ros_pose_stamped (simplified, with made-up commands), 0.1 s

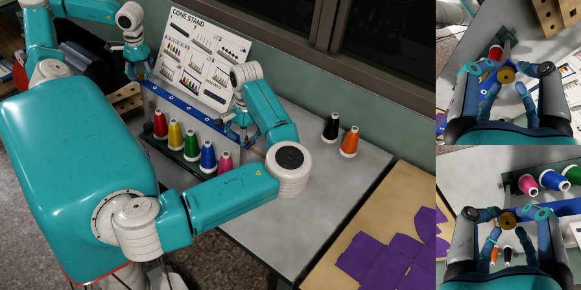R 444 -51 271, 0 -1 -100, 64 77 -1, 36, tips 0 -24 123, 24 0 123, 0 25 123, -25 0 123. L 328 379 272, 1 -1 -100, -24 97 -1, 36, tips 0 25 123, 25 0 123, 0 -25 123, -24 0 123. Base. Camera -66 -719 1116, 37 58 -72, 84 -54 -1
right_pose: {position: {x: 0.4436, y: -0.0513, z: 0.2708}, orientation: {x: -0.341, y: -0.940, z: 0.004, w: 0.000}}
right_gripper: {position: 0.0358}
right_thumb: {thumb_x: 0.0000, thumb_y: -0.0244, thumb_z: 0.1227}
right_index: {index_x: 0.0244, index_y: 0.0000, index_z: 0.1232}
right_middle: {middle_x: 0.0000, middle_y: 0.0248, middle_z: 0.1230}
right_ring: {ring_x: -0.0245, ring_y: 0.0000, ring_z: 0.1232}
left_pose: {position: {x: 0.3278, y: 0.3787, z: 0.2722}, orientation: {x: -0.121, y: 0.993, z: -0.004, w: 0.004}}
left_gripper: {position: 0.0365}
left_thumb: {thumb_x: 0.0000, thumb_y: 0.0248, thumb_z: 0.1230}
left_index: {index_x: 0.0249, index_y: 0.0000, index_z: 0.1230}
left_middle: {middle_x: 0.0000, middle_y: -0.0251, middle_z: 0.1226}
left_ring: {ring_x: -0.0245, ring_y: 0.0000, ring_z: 0.1228}
base: {forward: 0.0000, left: 0.0000, turn_left: 0.000}

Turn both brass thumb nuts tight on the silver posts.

right_pose: {position: {x: 0.4434, y: -0.0514, z: 0.2708}, orientation: {x: -0.341, y: -0.940, z: 0.004, w: 0.000}}
right_gripper: {position: 0.0300}
right_thumb: {thumb_x: 0.0000, thumb_y: -0.0204, thumb_z: 0.1227}
right_index: {index_x: 0.0194, index_y: 0.0000, index_z: 0.1232}
right_middle: {middle_x: 0.0000, middle_y: 0.0199, middle_z: 0.1230}
right_ring: {ring_x: -0.0195, ring_y: 0.0000, ring_z: 0.1232}
left_pose: {position: {x: 0.3278, y: 0.3789, z: 0.2727}, orientation: {x: -0.121, y: 0.993, z: -0.004, w: 0.005}}
left_gripper: {position: 0.0287}
left_thumb: {thumb_x: 0.0000, thumb_y: 0.0198, thumb_z: 0.1230}
left_index: {index_x: 0.0199, index_y: 0.0000, index_z: 0.1230}
left_middle: {middle_x: 0.0000, middle_y: -0.0181, middle_z: 0.1226}
left_ring: {ring_x: -0.0205, ring_y: 0.0000, ring_z: 0.1228}
base: {forward: -0.0001, left: 0.0000, turn_left: 0.000}
